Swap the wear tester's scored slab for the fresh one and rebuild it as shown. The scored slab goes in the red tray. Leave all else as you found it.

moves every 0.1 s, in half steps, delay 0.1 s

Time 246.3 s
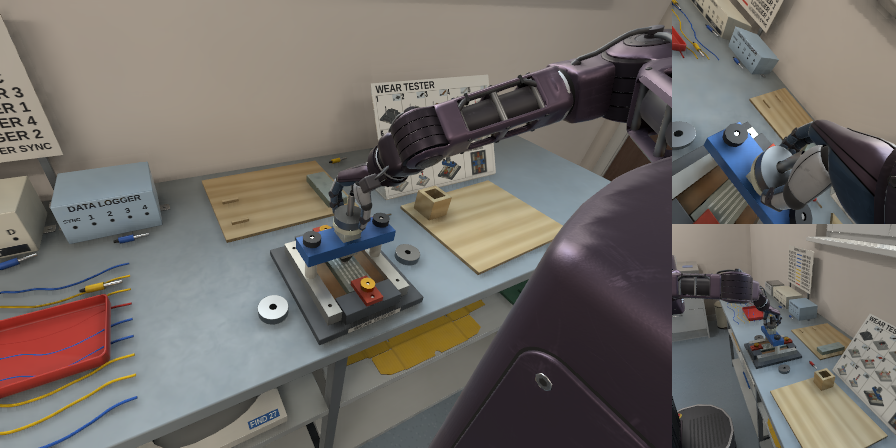C538 R513586367500600500435500576046t512509605i520568605m505567605r492534552l483533548e592519352

R500444496
R500436496r500500498l500500498
R500434496e507458490
R485444491500498500500
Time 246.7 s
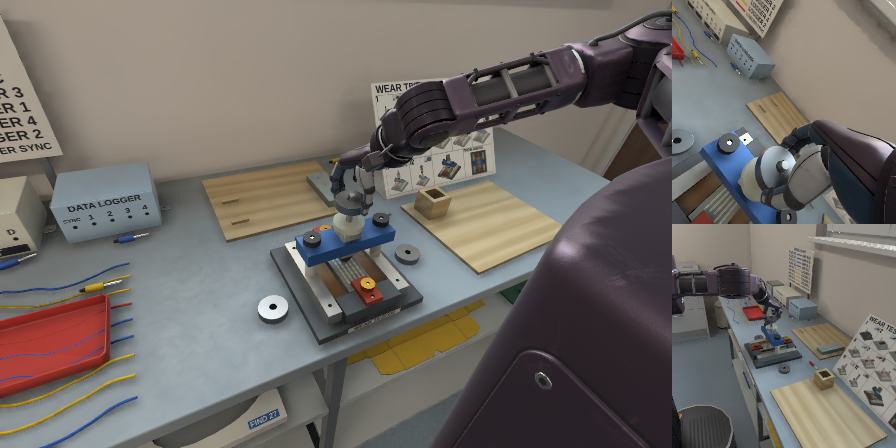C538 R513577367500600500435500576046t513509605i520568605m505567605r492534550l483533545e593514351

R463462478502492500500r499501498l500501499
R440494465500490498500
R428530458500490498500
R426560456500492500500
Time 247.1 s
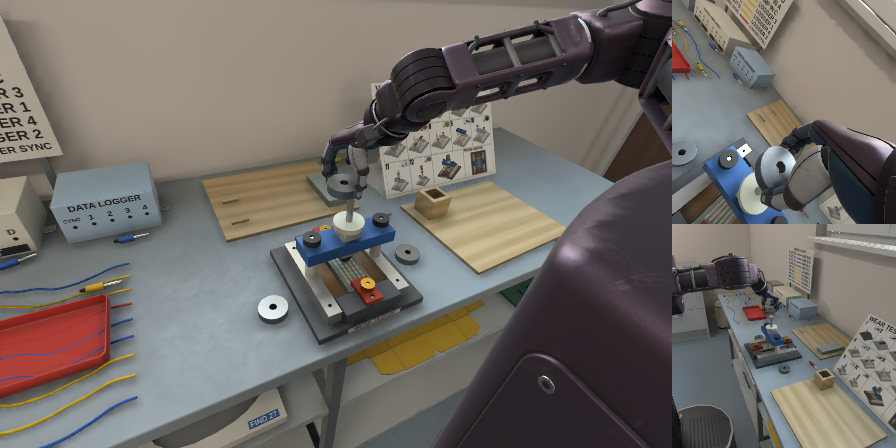C538 R507569364500600500433500574046t513509605i520568605m505567605r492534548l482533544e589509351

R426572456500492502500
R428574456500492502500e412548511
R428574456500492500500e412546505
R428574456502492500500e412548499
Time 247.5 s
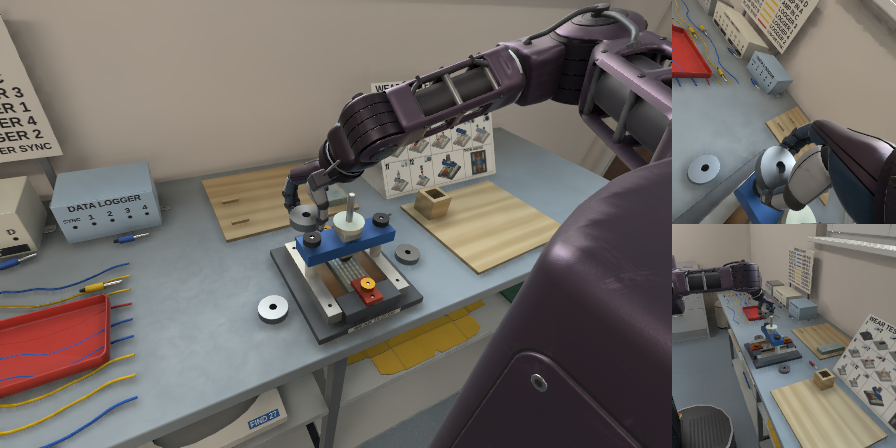C538 R493582356500600500429500570046t513509605i520568605m505567605r491534548l482534544e572516355

R425576454502492500500
R428574456500492502500
R428574458500492502500
R432578460500492502500
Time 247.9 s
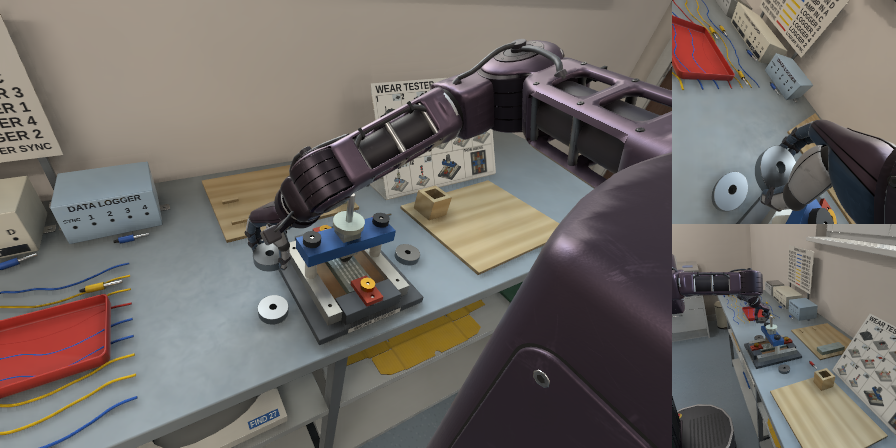C538 R479597348501600500425500566046t513509605i520568605m505567605r491534548l482534544e556526354

R434582462502492500500e428564470
R446584467502492500500e442562469
R463582474500492502500e454558470
R481566485500494502500
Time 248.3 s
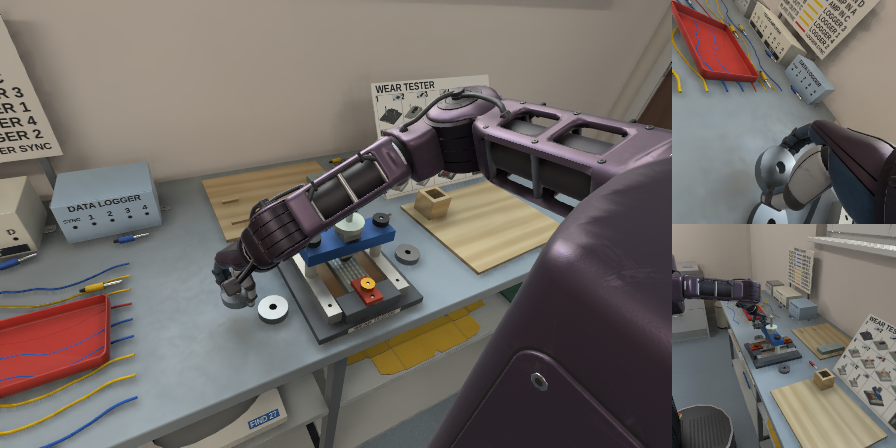C538 R466612342501600500422501562046t513509605i520568605m505567605r491534548l482534544e542539348

R494544494
R500522500
R500512500
R500506498
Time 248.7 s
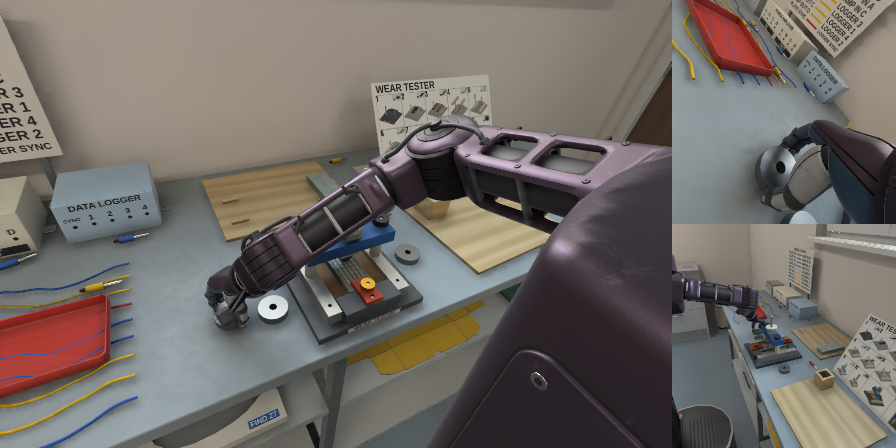C538 R464622340500600500420500560046t513509605i520568605m505567605r491534548l482534544e539546345

hold
hold
Rt501513499i499493499m500494499
Rt500499500i500499500m500499500
Rt500498500i500502500m500502500
